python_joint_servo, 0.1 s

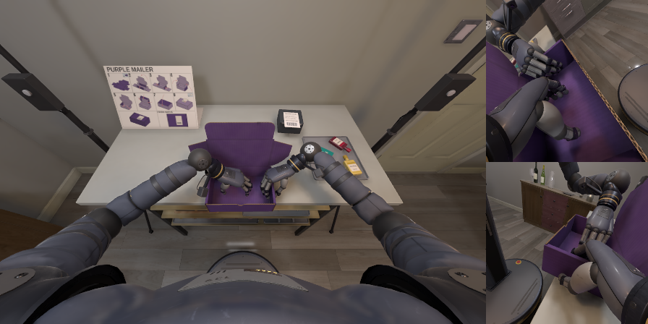R joints 29 33 -41 87 98 -88 -58, 383 -110 324, -44 18 -88, -8 97 23, 12, tips 16 33 123, 20 59 124, 4 59 125, -13 57 122, -29 59 109. L joints 31 30 -53 104 -112 70 141, 402 31 312, -4 -1 -100, 0 100 -1, 76, tips 13 -2 124, 21 -93 126, 3 -93 125, -12 -94 121, -28 -95 107. Torso joints 742. Base. Head 0 54. Camera 120 1 919, 58 0 -81, 0 -100 0
right.servo_j([0.503, 0.574, -0.715, 1.516, 1.713, -1.540, -1.011])
right.gripper.move(0.012)
right.move_thumb(0.016, 0.033, 0.123)
right.move_index(0.020, 0.059, 0.124)
right.move_middle(0.004, 0.059, 0.125)
right.move_ring(-0.013, 0.057, 0.122)
right.move_little(-0.029, 0.059, 0.109)
left.servo_j([0.546, 0.526, -0.931, 1.815, -1.960, 1.215, 2.469])
left.gripper.move(0.076)
left.move_thumb(0.013, -0.002, 0.124)
left.move_index(0.021, -0.093, 0.126)
left.move_middle(0.003, -0.093, 0.125)
left.move_ring(-0.012, -0.094, 0.121)
left.move_little(-0.028, -0.095, 0.107)
torso.move(0.742)
base.move(0.000, 0.000, 0.000)
head.move(0.000, 0.951)

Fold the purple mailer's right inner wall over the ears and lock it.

right.servo_j([0.454, 0.635, -0.713, 1.675, 1.637, -1.461, -0.890])
right.move_thumb(0.015, 0.029, 0.125)
right.move_index(0.020, 0.058, 0.125)
right.move_middle(0.004, 0.054, 0.125)
right.move_ring(-0.013, 0.051, 0.122)
right.move_little(-0.027, 0.054, 0.109)
left.servo_j([0.547, 0.546, -0.914, 1.846, -1.957, 1.213, 2.474])
left.gripper.move(0.077)
left.move_thumb(0.015, -0.001, 0.124)
left.move_middle(0.004, -0.093, 0.125)
head.move(-0.002, 0.950)
